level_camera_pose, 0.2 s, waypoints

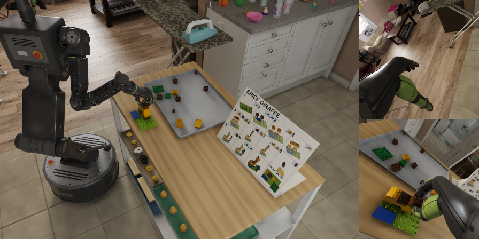R -183 963 1139, 0 100 4, 88 -2 48, 25, tips 15 27 124, 23 67 125, 6 67 125, -10 43 56, -22 41 51. L -899 735 1792, 0 100 0, -20 0 -98, 96, tips 15 12 123, 21 -106 124, 4 -106 125, -13 -107 122, -28 -104 102. Base. Camera 1070, 0 69 73, 100 0 0
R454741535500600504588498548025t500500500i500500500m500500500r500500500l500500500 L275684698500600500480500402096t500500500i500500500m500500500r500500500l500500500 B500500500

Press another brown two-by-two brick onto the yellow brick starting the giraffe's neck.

R454741535498600502588501547011t503531488i498482494m500485494
